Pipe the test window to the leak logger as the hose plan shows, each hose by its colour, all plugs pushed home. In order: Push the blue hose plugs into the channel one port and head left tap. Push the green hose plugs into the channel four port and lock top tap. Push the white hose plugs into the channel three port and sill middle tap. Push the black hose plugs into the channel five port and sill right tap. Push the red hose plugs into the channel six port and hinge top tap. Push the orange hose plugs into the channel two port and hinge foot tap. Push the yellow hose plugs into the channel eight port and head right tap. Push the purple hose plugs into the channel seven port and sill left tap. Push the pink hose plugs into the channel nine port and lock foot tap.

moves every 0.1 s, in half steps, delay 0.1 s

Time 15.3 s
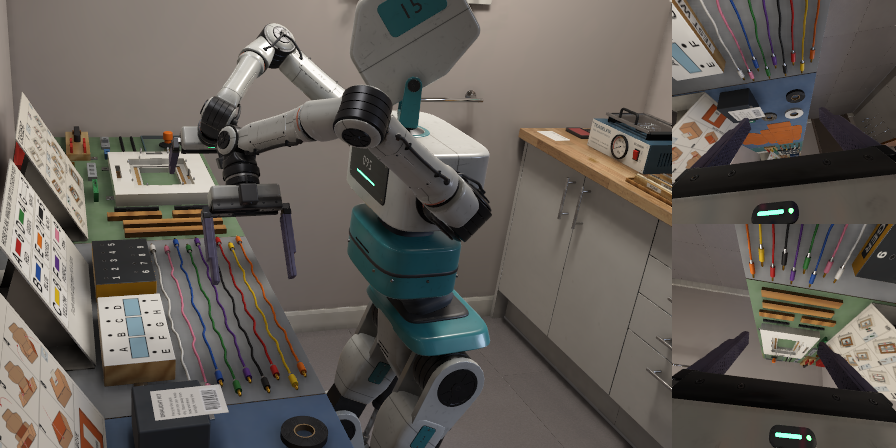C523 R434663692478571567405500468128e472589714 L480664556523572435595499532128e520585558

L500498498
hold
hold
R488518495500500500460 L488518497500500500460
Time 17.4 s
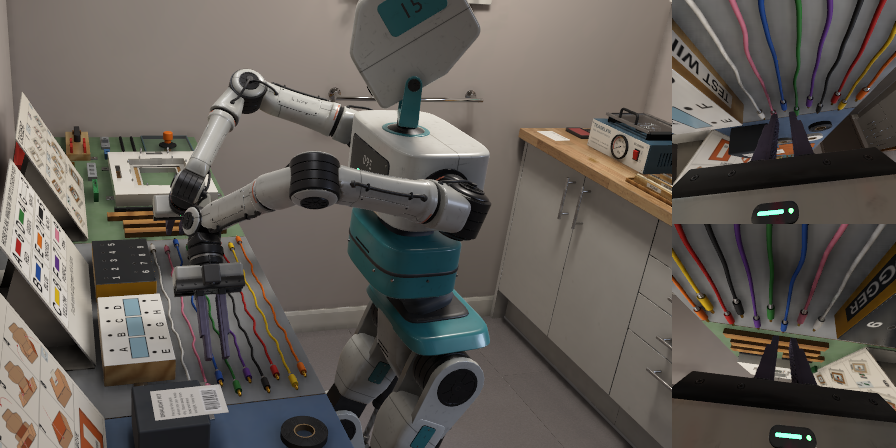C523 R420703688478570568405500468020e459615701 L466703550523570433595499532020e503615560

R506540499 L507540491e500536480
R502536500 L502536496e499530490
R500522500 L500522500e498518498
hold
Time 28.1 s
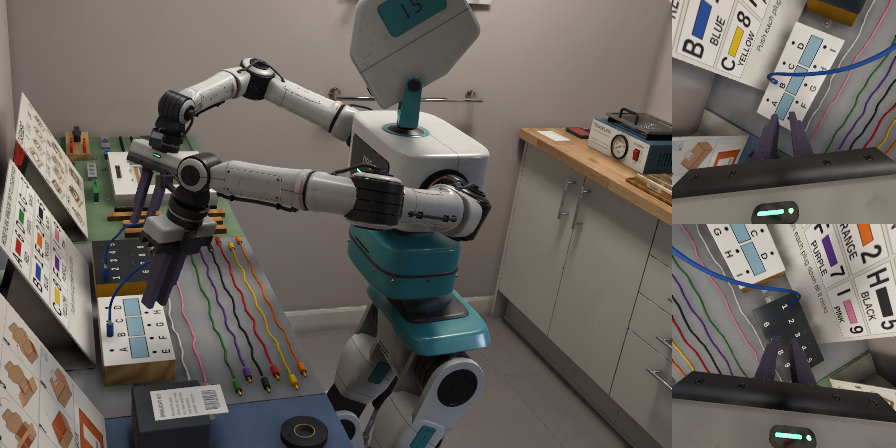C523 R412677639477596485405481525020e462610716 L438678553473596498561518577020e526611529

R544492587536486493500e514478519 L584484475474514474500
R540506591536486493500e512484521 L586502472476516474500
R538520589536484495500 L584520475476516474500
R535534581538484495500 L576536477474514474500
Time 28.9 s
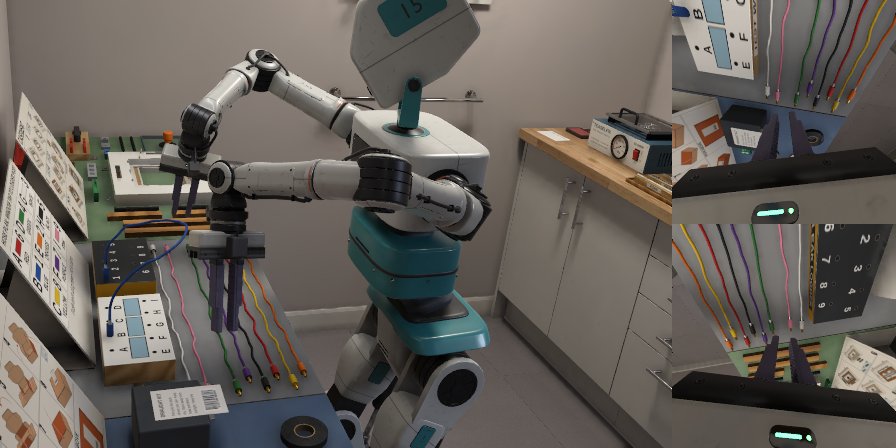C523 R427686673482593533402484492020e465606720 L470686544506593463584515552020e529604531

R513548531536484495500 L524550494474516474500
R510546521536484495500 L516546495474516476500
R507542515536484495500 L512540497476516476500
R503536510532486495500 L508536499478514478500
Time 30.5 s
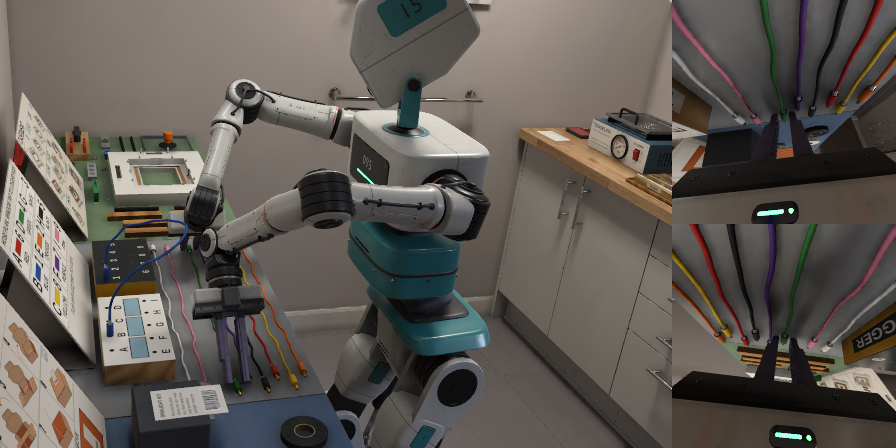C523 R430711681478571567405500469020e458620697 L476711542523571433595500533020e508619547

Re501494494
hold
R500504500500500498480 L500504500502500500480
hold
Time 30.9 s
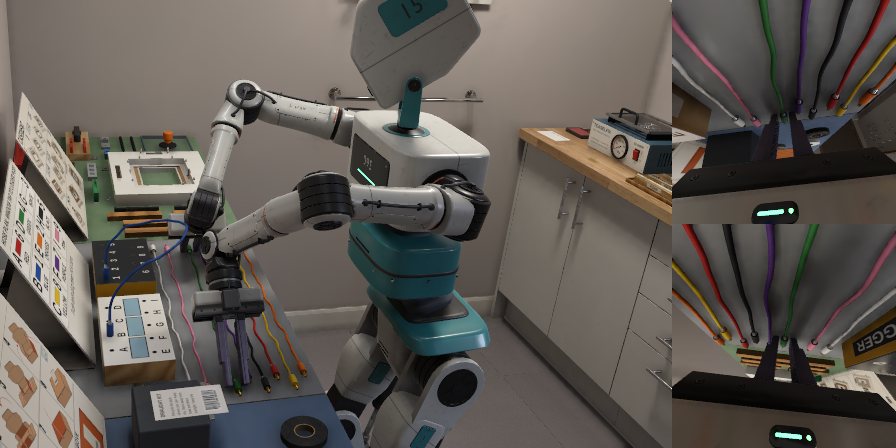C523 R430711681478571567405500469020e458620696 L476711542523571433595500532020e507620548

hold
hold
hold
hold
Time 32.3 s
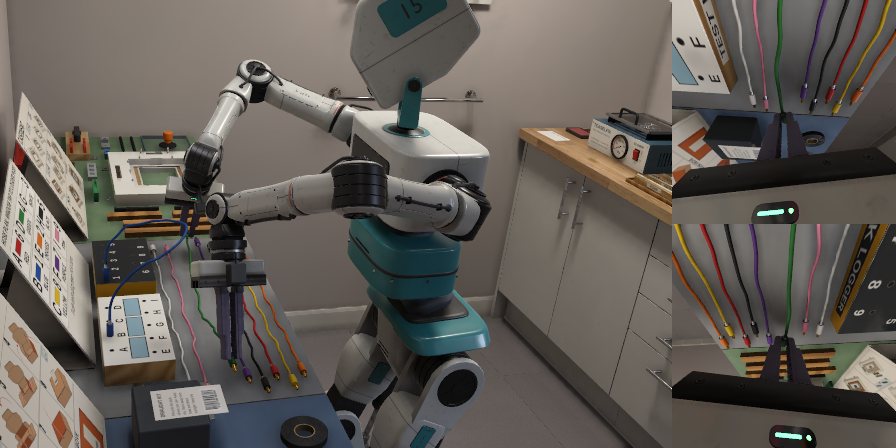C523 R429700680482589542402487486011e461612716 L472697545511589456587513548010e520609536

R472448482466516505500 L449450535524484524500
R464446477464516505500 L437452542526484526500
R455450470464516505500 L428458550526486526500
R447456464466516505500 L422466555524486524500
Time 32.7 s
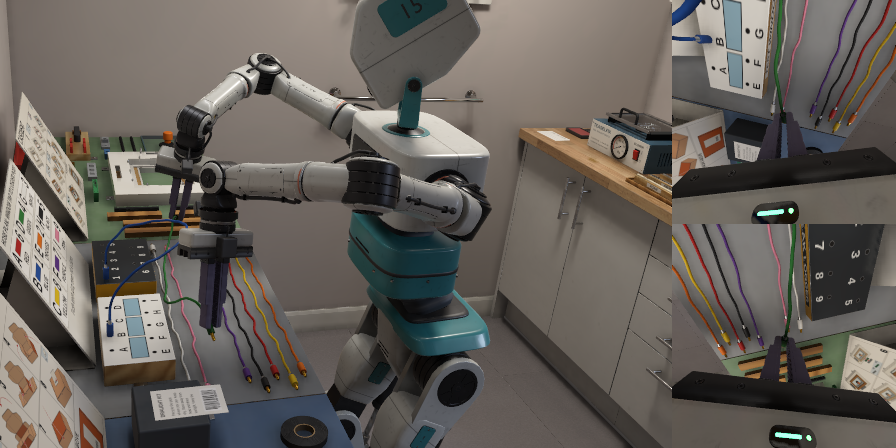C523 R422688676483597519402482502011e466609728 L459686553498597474577518561010e524606533

R440466459466516505500 L416476555524484524500
R438476453464516507500 L413482558524484526500
R438486451464516507500 L411488558525484528500
R440496453464514507500 L413496556527484528500
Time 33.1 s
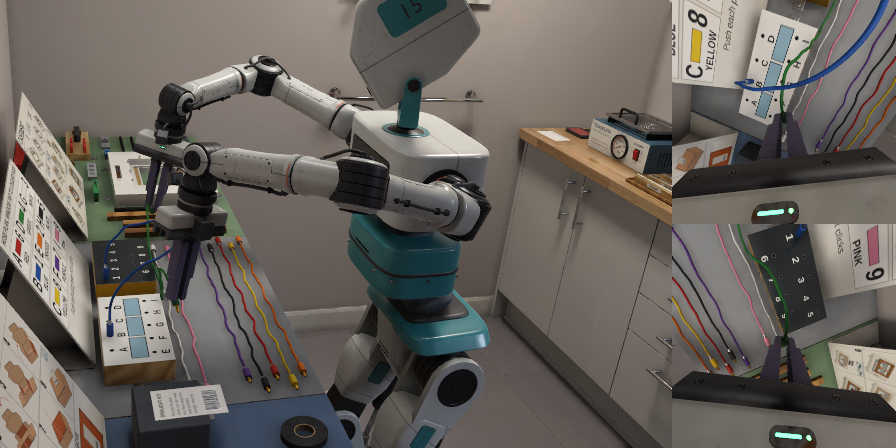C523 R409681666480598496404482520011e466611730 L441681566482598491566519573010e520607536

R442506453464514507500e494520503 L416504551527486528500e481518512
R446514457464516507500 L422510547524486526500
R455520462464516507500 L430516544524484526500
R461524465462516505500 L437520538527484528500
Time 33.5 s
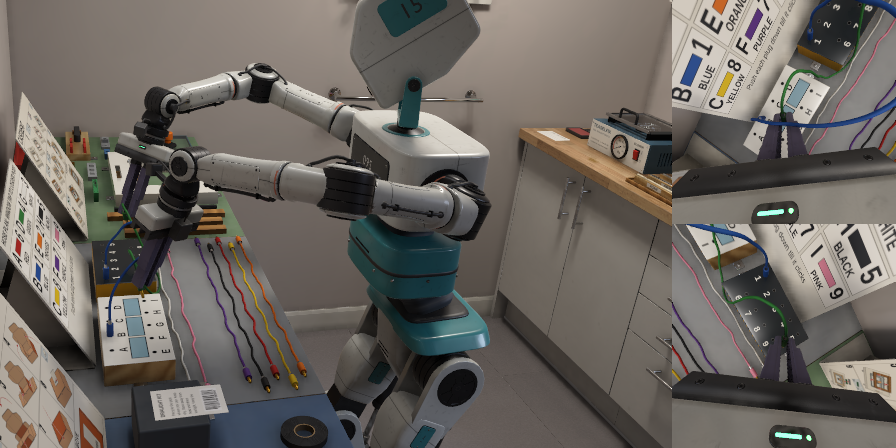C523 R397683656474593473408485535011e464616730 L423682577464593506553515583010e515612540

R469526469462516505500 L446524531527484528500
R476526474464516507500 L456526524524484526500
R482524479464516507500 L464526519524484526500
R484522483466516505500 L469526515524486526500
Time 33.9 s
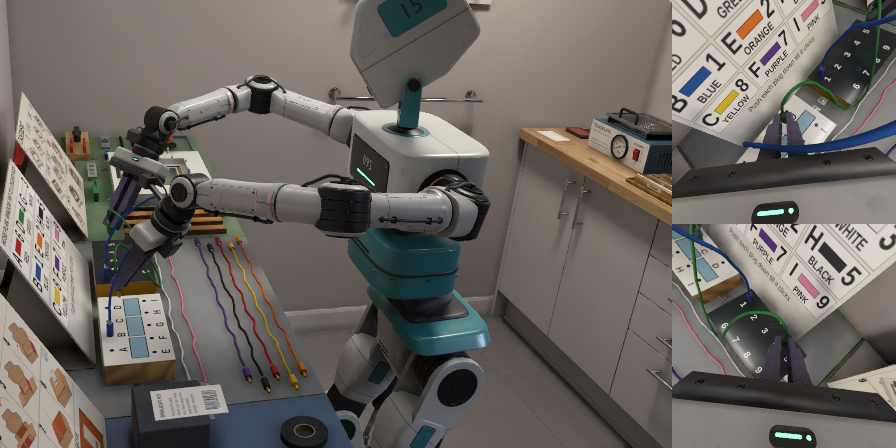C523 R390688650466581453413493549011e465624734 L412687583445581517540508591010e515619538

R489520485472512504500 L475526510520490520500
R491518487482506504500 L481524510513494513500
R495512492492504501500 L488514505506496505500
R498504498498502500500
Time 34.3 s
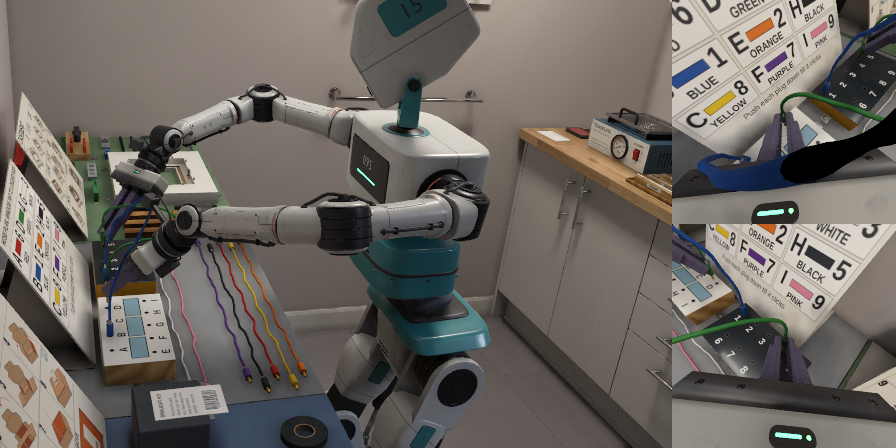C523 R388693647460571442418500557011e467631739 L407692585433571523533500595010e516625535

hold
hold
hold
hold
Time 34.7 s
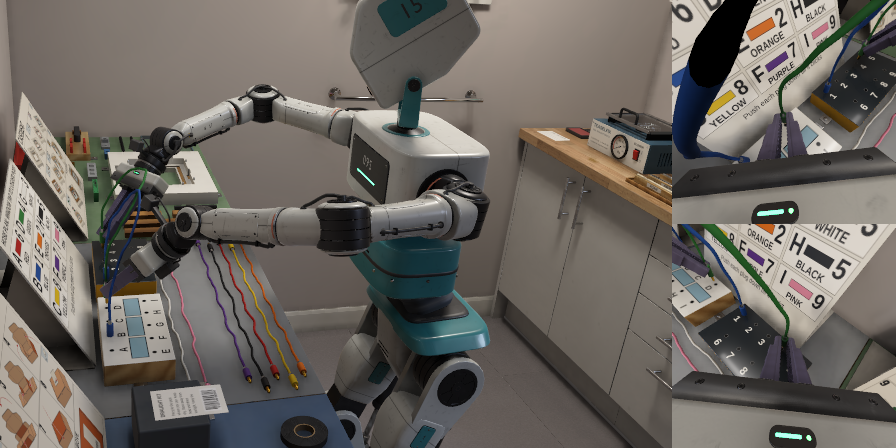C523 R388693647460571442418500557011e467631739 L406692585433571523532500595010e515626535

hold
hold
hold
hold
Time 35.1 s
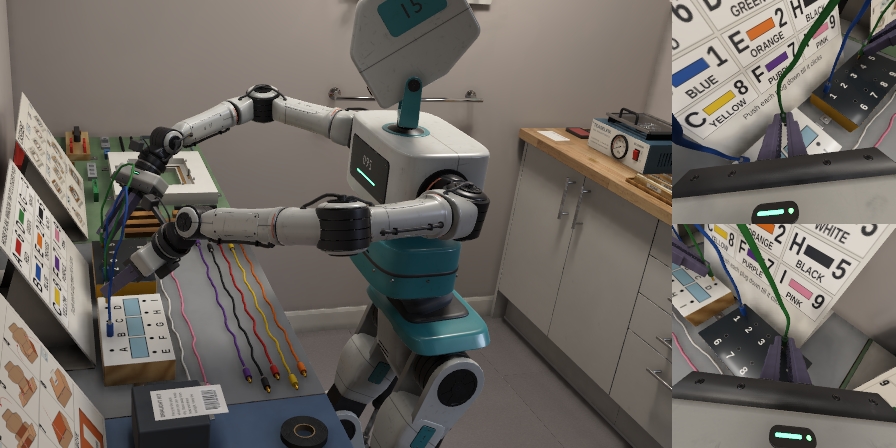C523 R388693647460571442418500557011e467631739 L406692585433571523532500595010e515626535

hold
R500504500 L500504500
R500510500 L500508500
R502516500 L500514500
R502520500 L500518500
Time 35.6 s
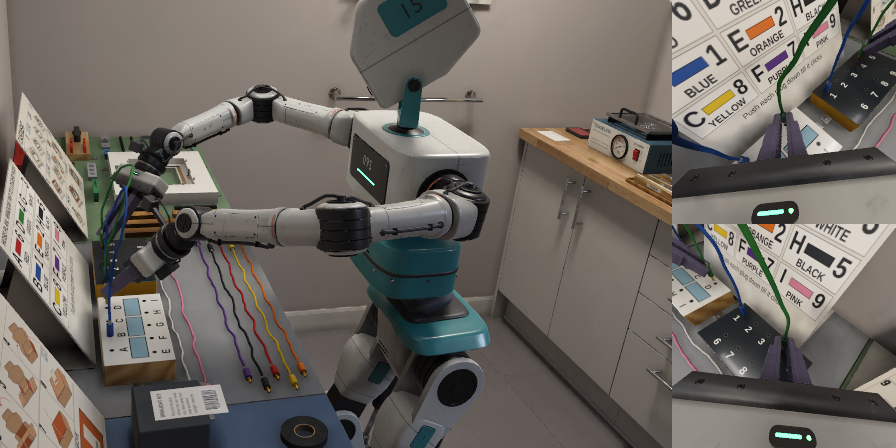C523 R388694647460571442418500557011e466631739 L406693585433571523532500595010e515626535

R502524502502500498500 L502524500498500498500
R500528502504500498500 L504528498498500496500
R502530504506500497500 L504528498
R503532506506500495500 L504532498497500494500
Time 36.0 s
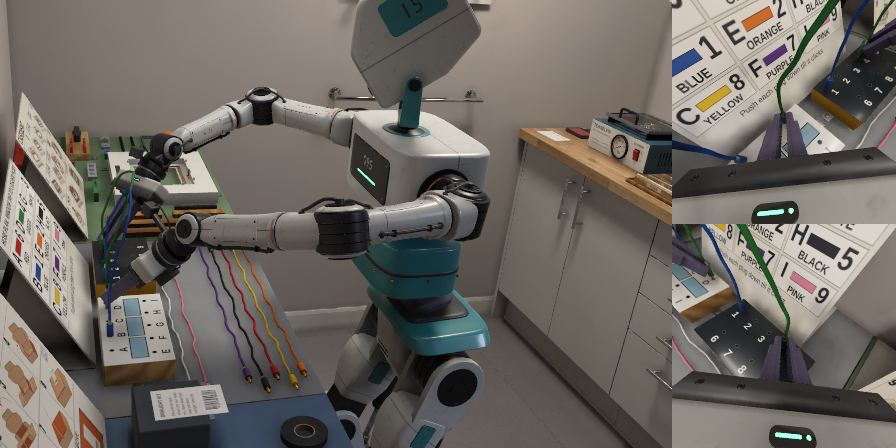C523 R388697647460571442418500557011e466633738 L406696585433571522532501595010e515628536

R503526506 L504532498
L504526498
L504526498499498492500
hold
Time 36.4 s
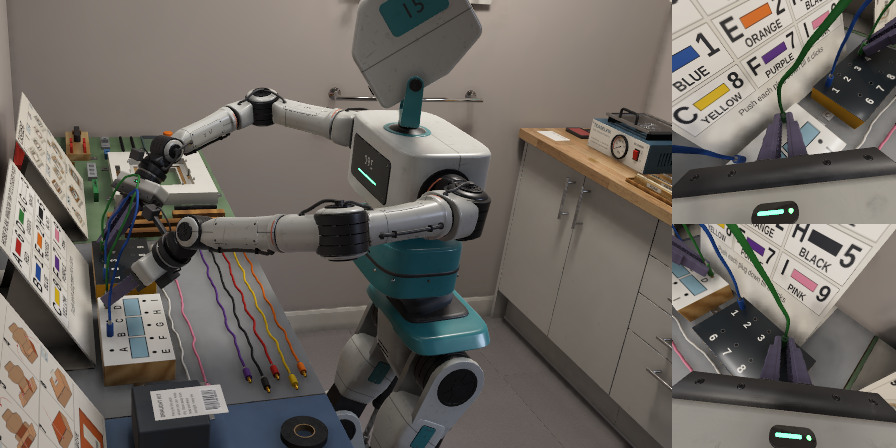C523 R388698647459571442418499557011e466633738 L406697585433571522533501595010e515628536

R503526506
hold
hold
hold
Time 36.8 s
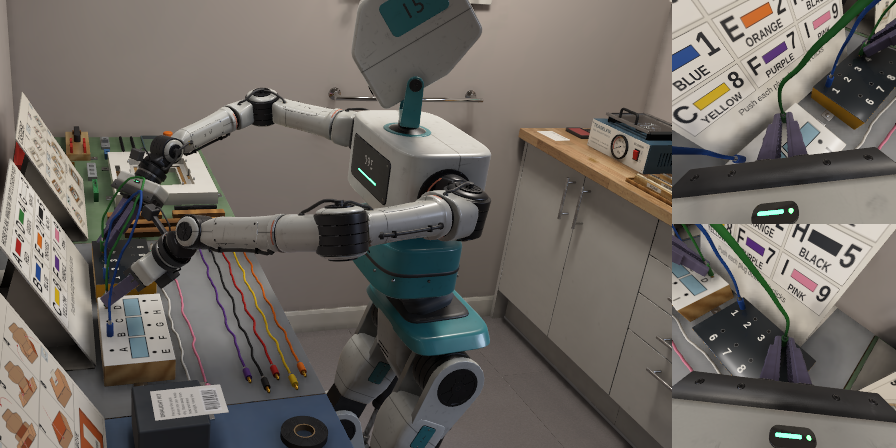C523 R388698647459571442418499557011e466633738 L406697585433571522532501595010e514628536

R505540506507500493500 L506540497497500492500
R505554508509500491500 L506552497497500490500
R505564510e491508485 L508564495497500486500
R507572509513498489500 L510574495496500482500
R507570511 L512576495
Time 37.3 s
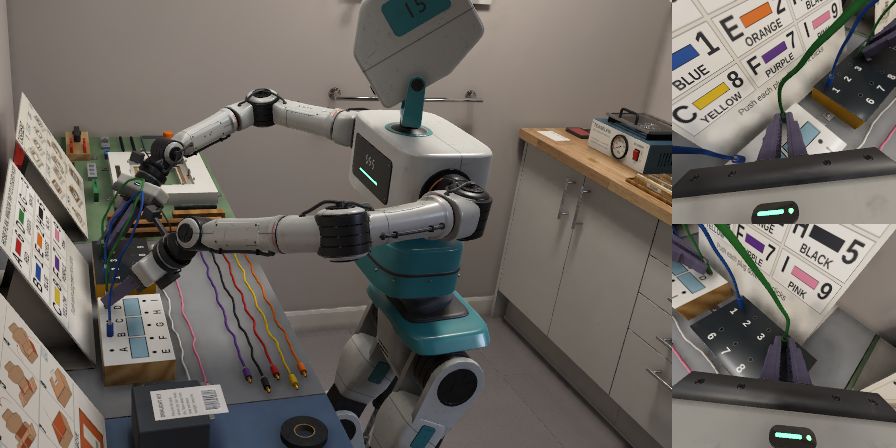C523 R388699647459570442418499557011e466634737 L406698585432570522532501595010e514629536

R507572511515500487500 L512576495494500482500
hold
hold
R505552508509500489500 L508550495497500486500
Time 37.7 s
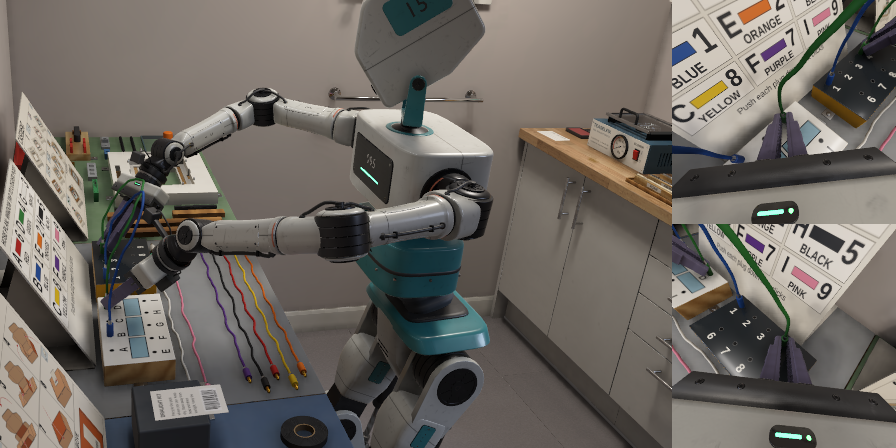C523 R388699647459570442418498557011e465634737 L406699585433570522533501595010e514630536

R505532506505498492500 L504530498499500490500
R502518504503498494500 L502518498499498494500e500490502
R502508502504500496500 L502506498500498496500e498492502
R502502502502500498500 L500500498500500498500e500496500
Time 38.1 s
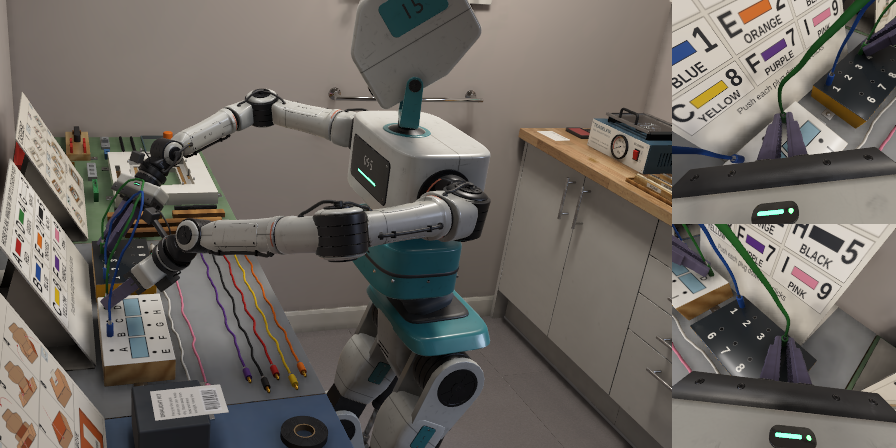C523 R388699647459570442418499557011e466634738 L406699585433571523532501595010e514629536

R500498500 L500496500500500500500
hold
hold
hold
hold
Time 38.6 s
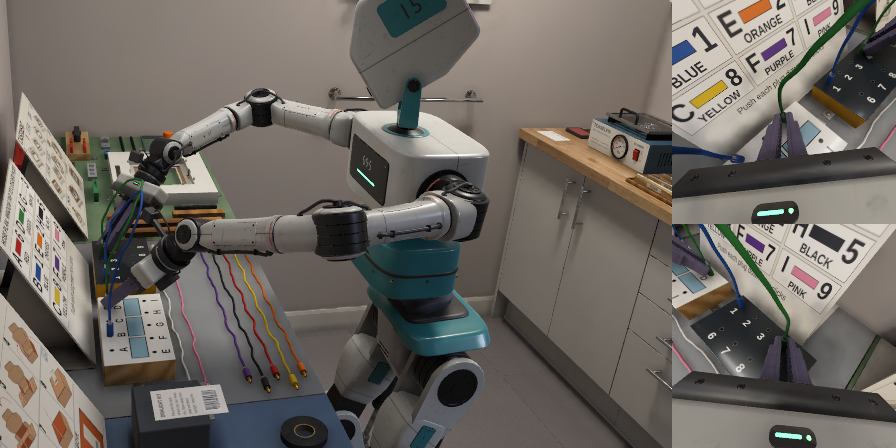C523 R388699647460571442417500557011e466633738 L406699585433571522532500595010e515628536

R500498500500500500510 L500496500500500502510
R502498500500500500509
hold
hold
R503498506 L506498497500500498500
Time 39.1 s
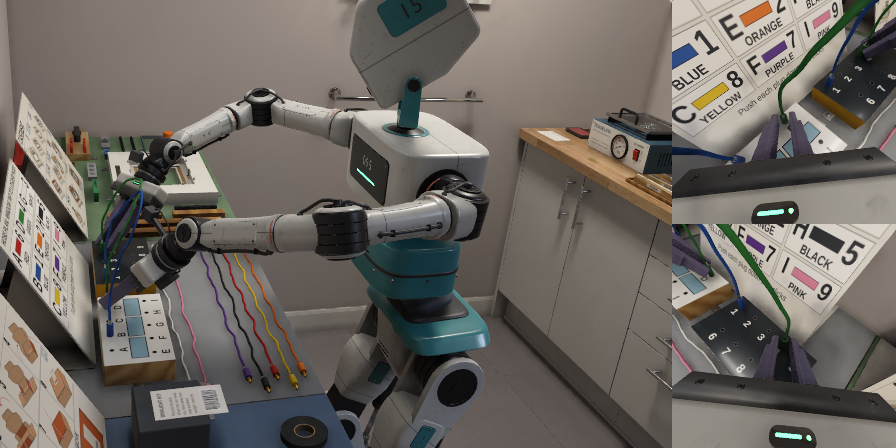C523 R388699646460571442417500557021e466633738 L406698585433570523532501595020e515628536

R507490511504496500500 L516488495495504494500
R511480515512490497500 L525474492489508491500
R514476519520484496500 L529468487482514483500
R516474521524480496500 L535464485478520478500
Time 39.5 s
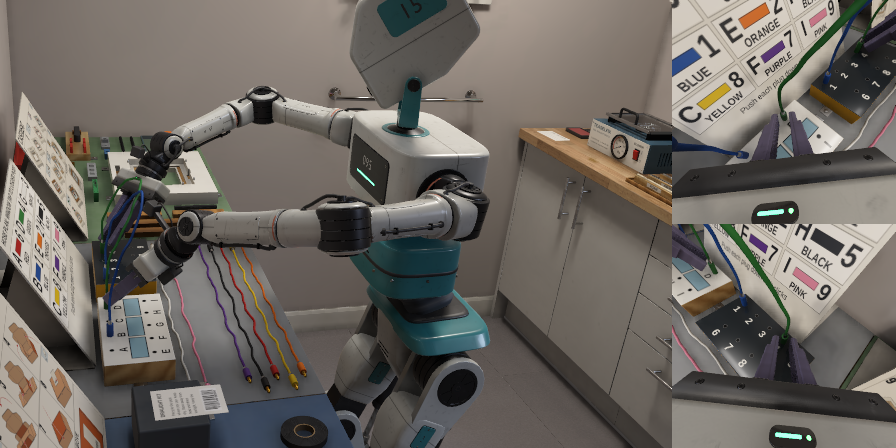C523 R389696649462574444416498554020e467632739 L409695584436574522535503594020e516625535

R518468527526478496500 L543460484478522476500
R523462532526476496500 L552452479478522476500
R527456538526476496500 L560446473476522476500
R530452544526478496500 L567448460476520476500
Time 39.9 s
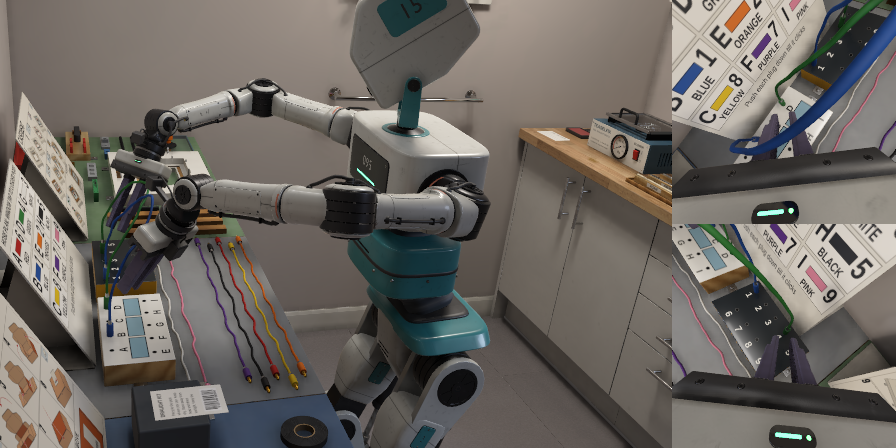C523 R393689655473584453408492538020e466626737 L419686581453586517551511586020e517617535

R534450549526478496500 L576456445476520474500
R539456555526478496500e511464507 L578470431476520474500
R543466560526478496500 L575488419476520476500
R539494559528478496500 L571512412476520476500
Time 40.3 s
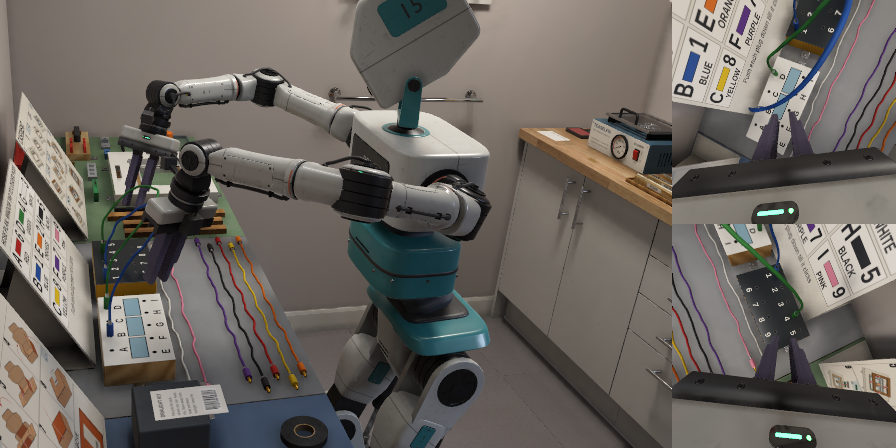C523 R401678665482592466403489520020e468619739 L435676569471596506566515574020e522609533

R532536547528478496500 L560532408476520476500
R521564532526478496500 L549548415476520476500e505506494
R512572521526478496500 L540558426476520476500e492508503
R507566509526478496500 L531558441476520476500
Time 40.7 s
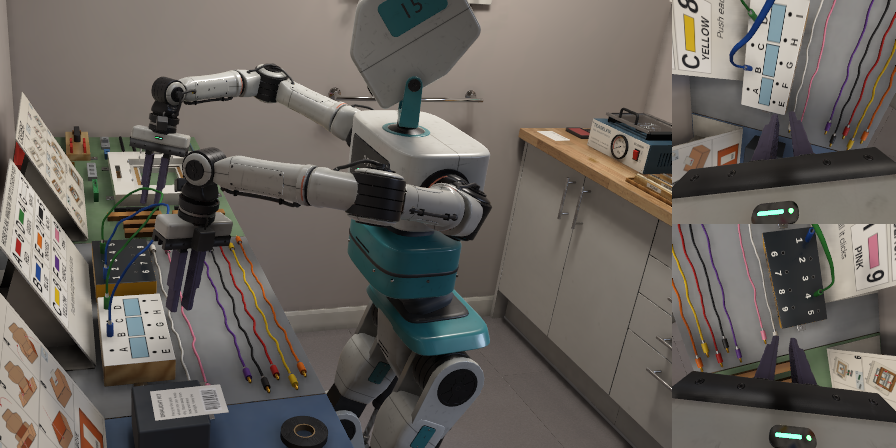C523 R408684676489598483401489501020e469618740 L448681550488599492579514560020e526609530

R502558504526478496500 L524560454476520476500
R500552502526478496500 L515556467476522476500
R500544500526478496500 L508550477476522476500
R500536500524480498500 L505546488478518478500
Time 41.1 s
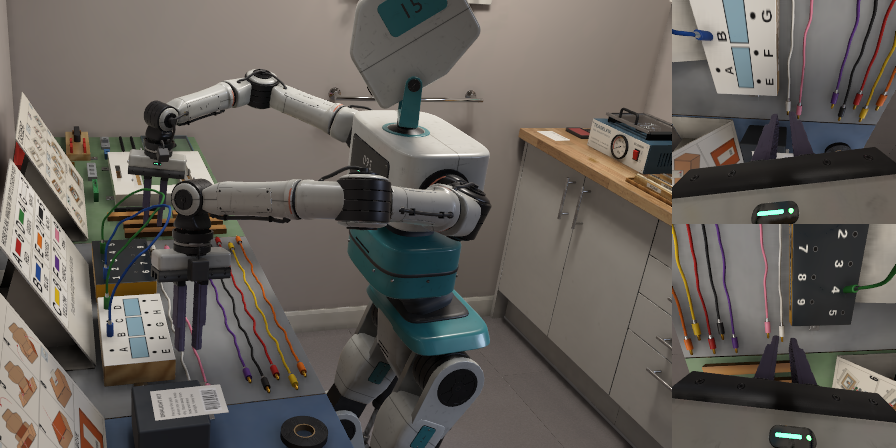C523 R409697677494600501402494482020e464620731 L454694540504597475589508544020e521613533

R500530500522482498500 L503542492480516482500
R500522500516488499500 L502528496485512487500
R500510500 L500512500
hold
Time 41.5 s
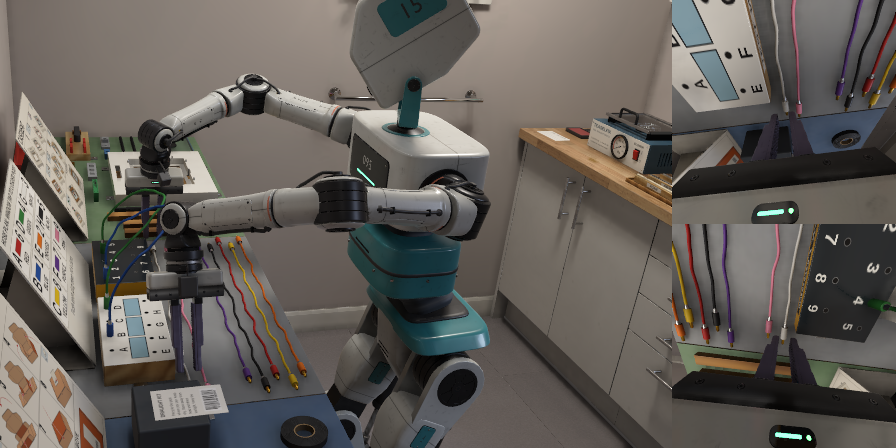C523 R409704677495599516405500469020e460622722 L455703538513591461595500532020e513618540

hold
hold
L500500500494504499500
L502500500486510497500
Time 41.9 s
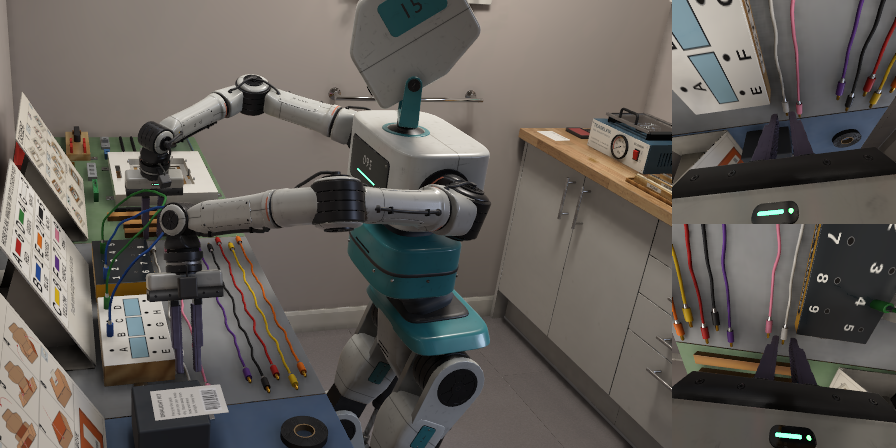C523 R409704677494598517405500468020e460622722 L455703538513591460595500532020e513618541

L504500500478514496500
L504500500471518494500
L502498500469520493500
L502498502471518494500
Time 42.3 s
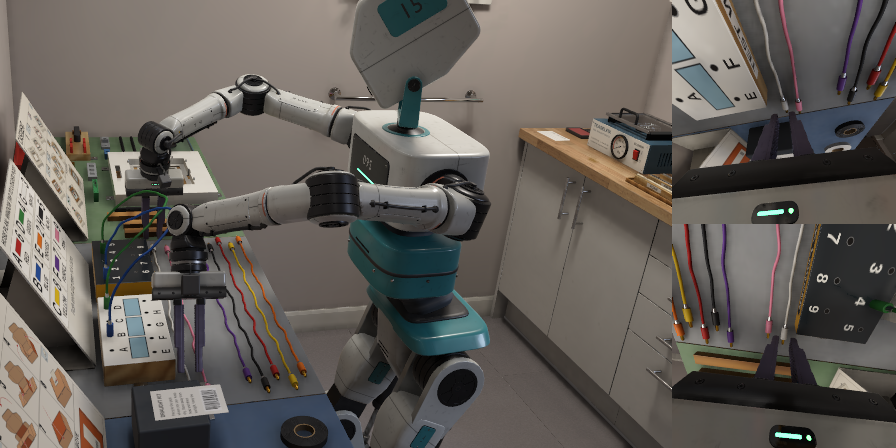C523 R409704677494598517405500468020e460622722 L455703538511583445598501522020e510617545

L502498502478514496500e487510517
L500498500486510497500
L500500500492504499500
hold
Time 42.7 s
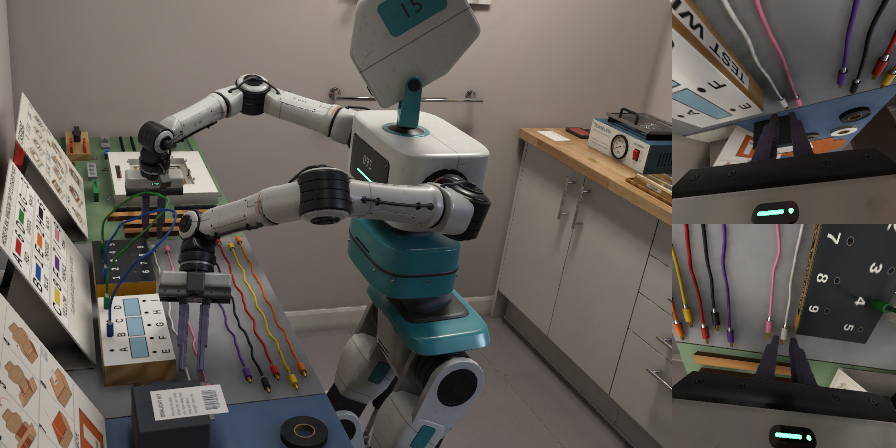C523 R409704677494598517405500469020e460622722 L456702538507572431599500510020e507618549

L500500500500500500500
hold
R500502500 L500504500
R502518500500498498500 L500518500
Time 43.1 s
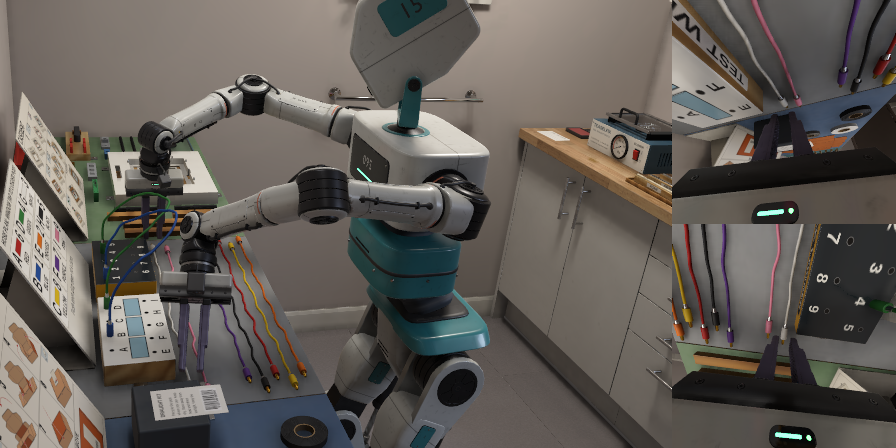C523 R409704677494598517405500469020e460622722 L456702538507571430599500510020e506618550

R502536500500496498500 L500534500500498498500
R500540500 L498540500
R500534500500496500500e500506498 L500538502
R508520501500484502500 L502524502
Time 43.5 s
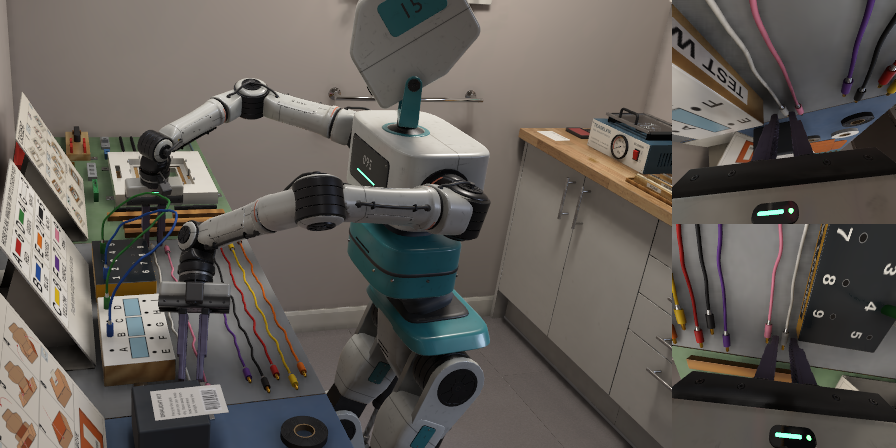C523 R409710677495599516406501467020e460625721 L455708538508571430599499511020e505623551

R512506501500474502500 L500508500
R508500503510480505500
R504498498523492510500
R500496498529500514500
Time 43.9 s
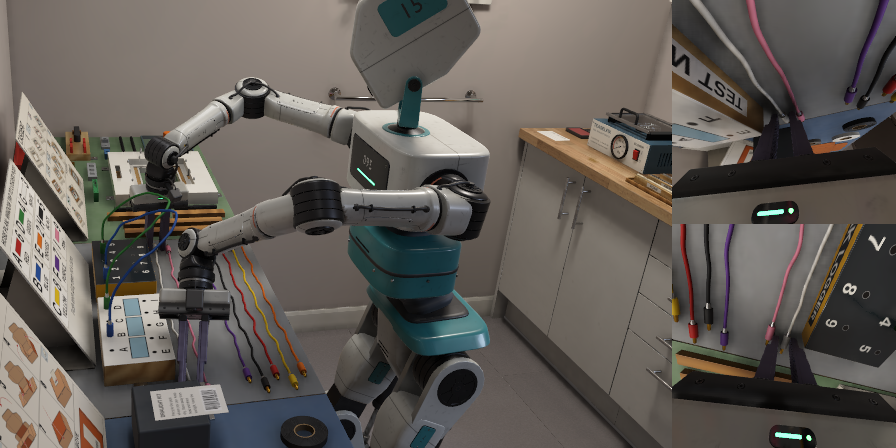C523 R411713678491598518411500454020e460624723 L456711538508570429599500511020e504624552

R498496498529500516500
R498498498529500516500
R500496498529500514500
R500496498527500514500
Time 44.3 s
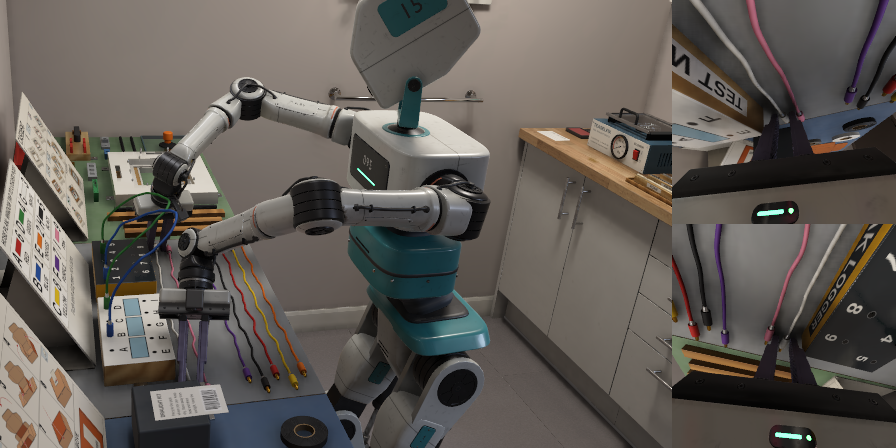C523 R411712677480590539411500454020e458622711 L456711538508570429599500511020e504624552

R498498498527500516500
R500500498529500516500
R500502498527500512500
R500502498517500507500
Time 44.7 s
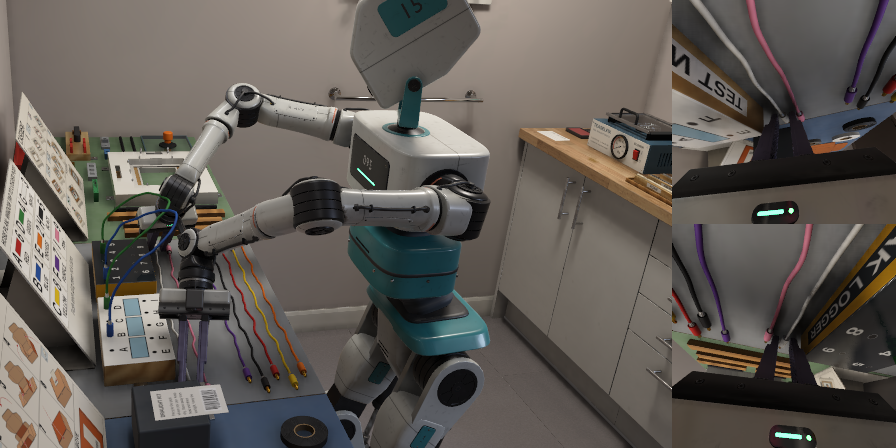C523 R411711677470576557411500454020e457624699 L456711538508570430599500511020e504624552

hold
hold
R500504500498500500480 L500504500502500500481
hold
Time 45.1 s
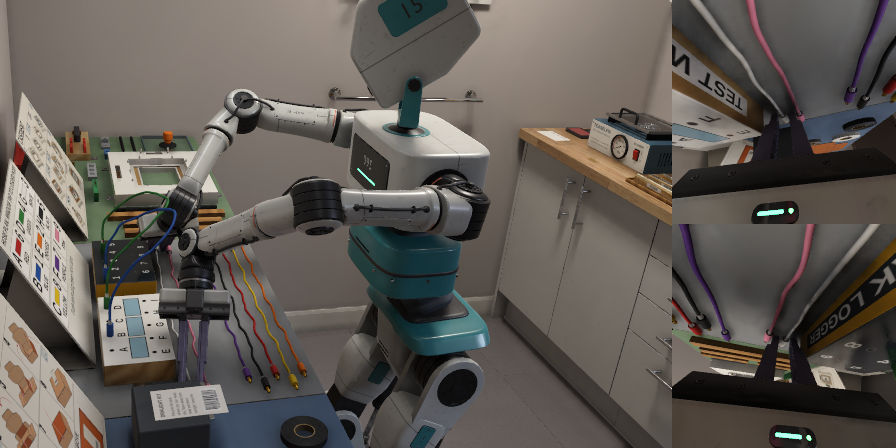C523 R411711677468571563411501454020e457625694 L456711538508570430599500511020e504624552

hold
hold
hold
hold
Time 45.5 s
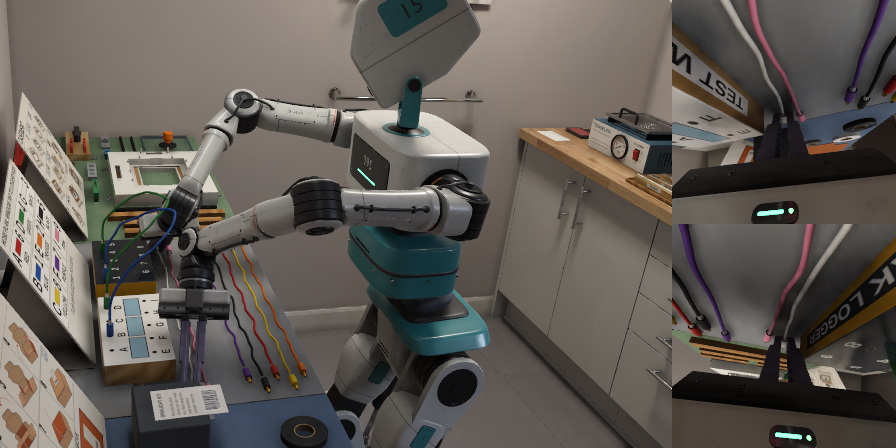C523 R411711677468571563411500454011e457625694 L455711538508571430599500511011e505624551

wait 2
R500494500498502498500 L500494500502500502500
R498484500494504499500 L500486500506498503500
R498476500482508502500 L500476500515492509500
R500472498470514503500 L500472500523486514500
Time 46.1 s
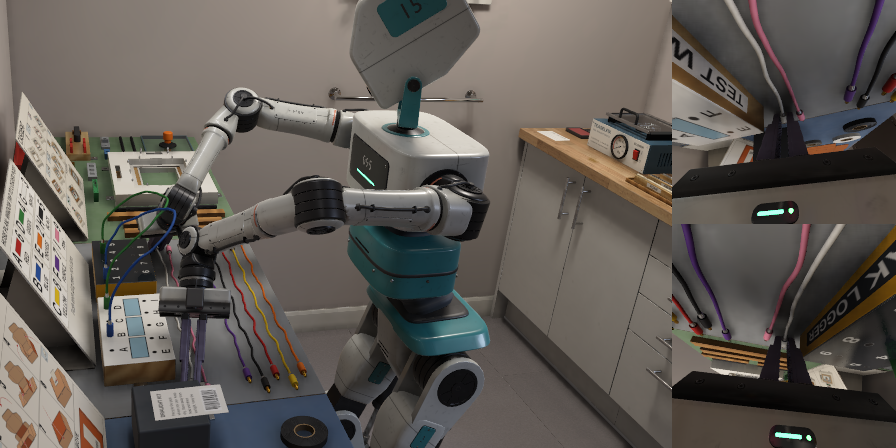C523 R411710677469572562410500456011e457624695 L455710538507572431599501511011e506623550

R500470498464518501500 L498468502528484518500
R498466496464518501500 L496466502530486519500
R495462494466518503500 L497462506530486517500
R495456490466518503500 L497458510530484517500
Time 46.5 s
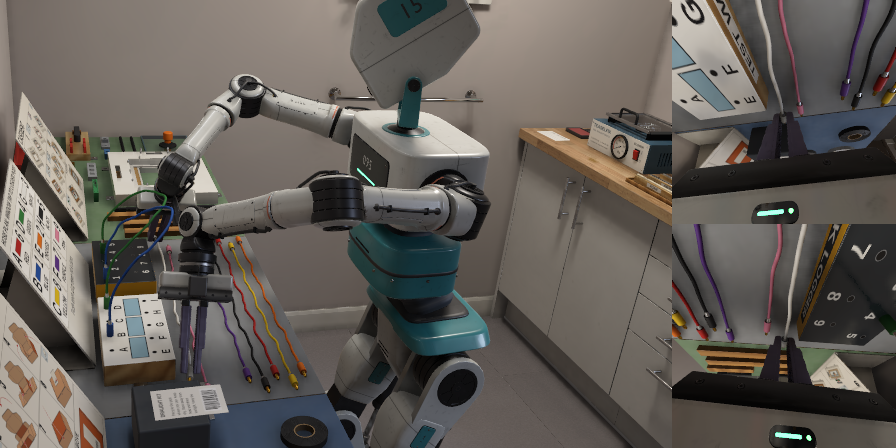C523 R410703676474585546406489468011e458618708 L455703538503585448597510523011e513617540

R495452484466518501500 L493454513530484517500
R492452481466518501500 L491452517530486517500
R488450473466518503500e513482531 L488450523528486518500
R485450465466518503500 L483450532528484518500
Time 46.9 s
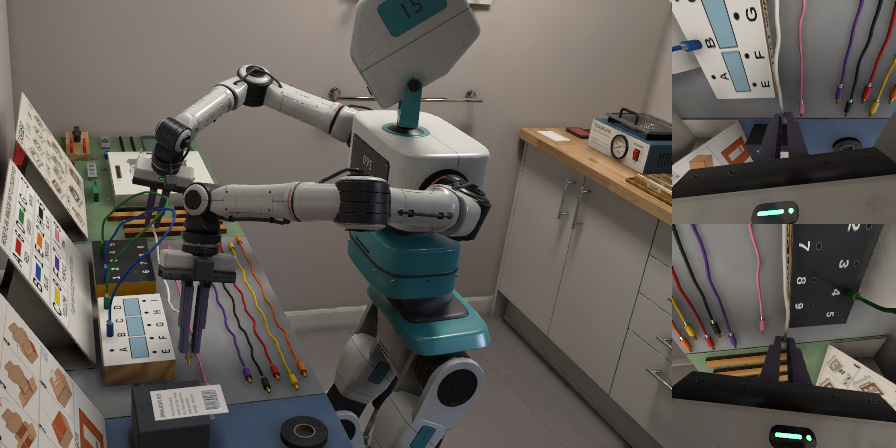C523 R409693673478594525403481485011e461615720 L454693541496595468592516537011e523613531

R482456455466518503500 L479456540530484517500
R480464450464518503500 L474462544530486517500
R477472446464518503500 L470472549530486519500
R473482442466518503500 L468482553530484519500
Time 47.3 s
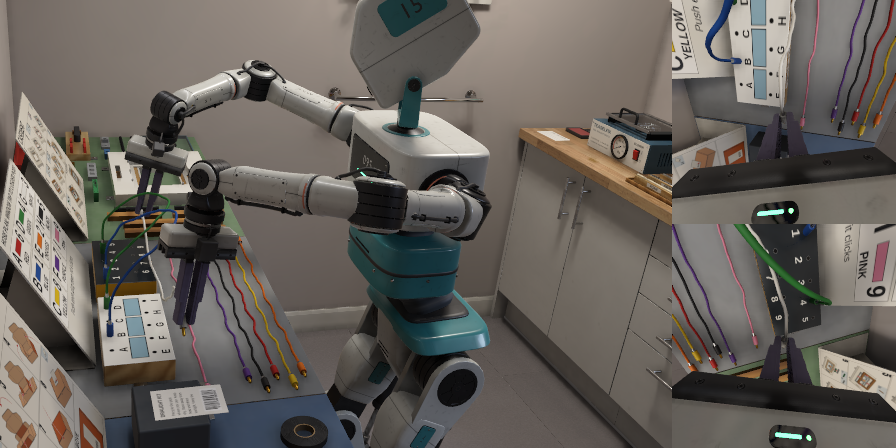C523 R405683664478597503403478505011e463613723 L449683550485598488584519551011e528612528

R473496440466516503500 L466494553530486517500
R473506442464516503500 L464504549530486517500
R474512450464518503500 L466514543530484519500
R476516456464518503500 L467520539530484519500
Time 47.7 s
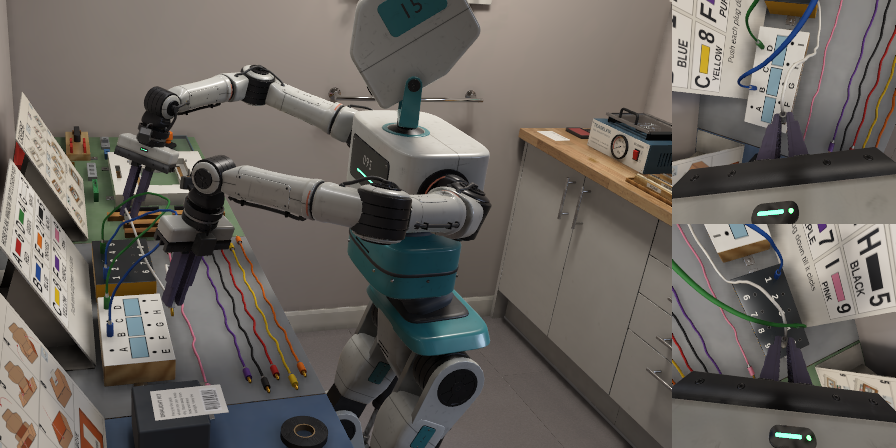C523 R399681651475595481405480523011e462617724 L442681561472596508575517564011e529615525

R480522460464518503500 L471522533530486519500
R481524466464518503500 L474524526528486518500
R484524473466516503500 L480524522528486518500
R486522479466518503500 L481522518530486519500
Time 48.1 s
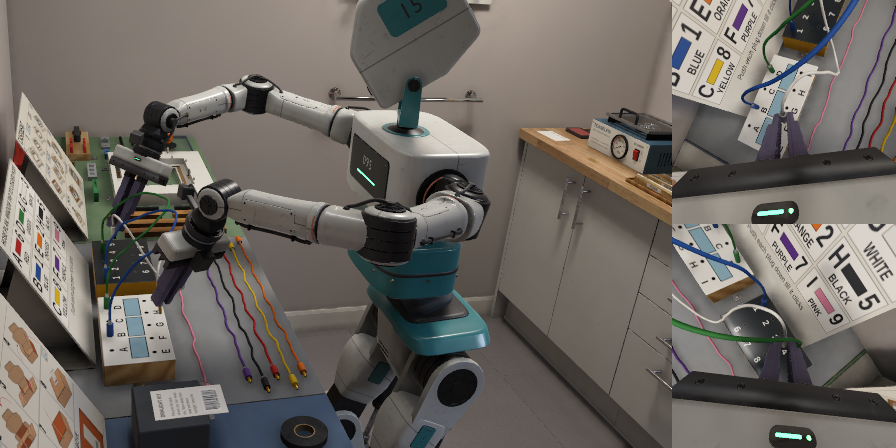C523 R395686642469586460410487541011e462624728 L435686568457587524564511576011e532622521

R490520483464518503500 L485520511530484519500
R491518485466516503500e513526529 L487520509528486518500e528530481
R491518489478510502500 L489518509519490512500
R493516489490506501500 L491516507508496505500
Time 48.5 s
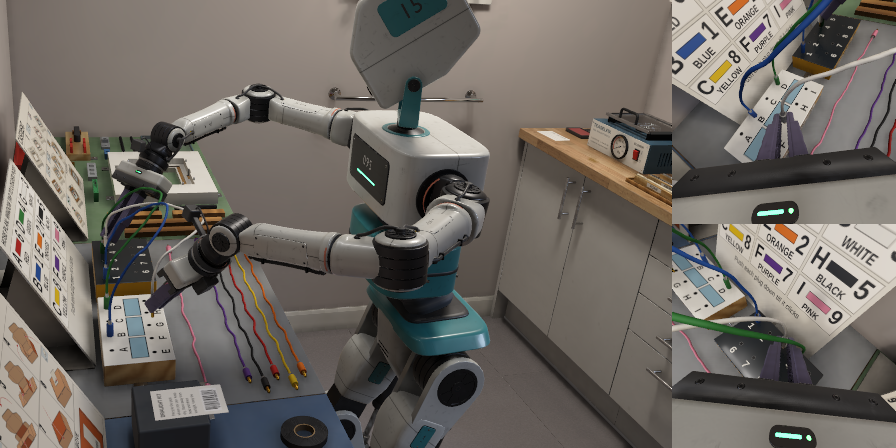C523 R392690638461573444416498555011e464630734 L431691571442573536555502584011e538630517

R495510492496502500500 L494510505
L498504502500500500500
hold
hold
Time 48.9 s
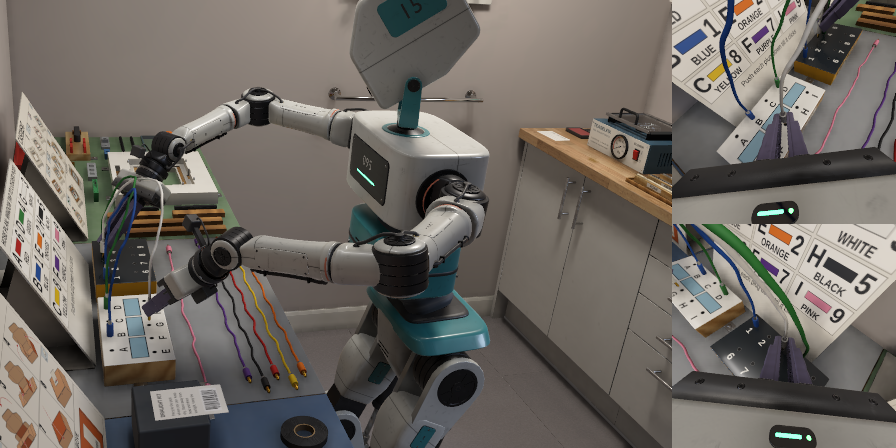C523 R391693636460570441417500557011e464632734 L430693572440571537553500585011e538632517

hold
hold
hold
hold
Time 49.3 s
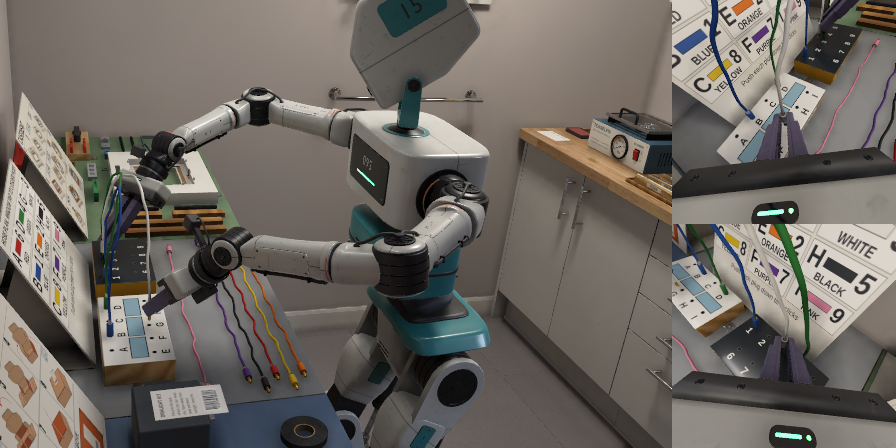C523 R391692636460570441417500556011e464632734 L430693572440571537553500585011e538632517

hold
hold
hold
hold
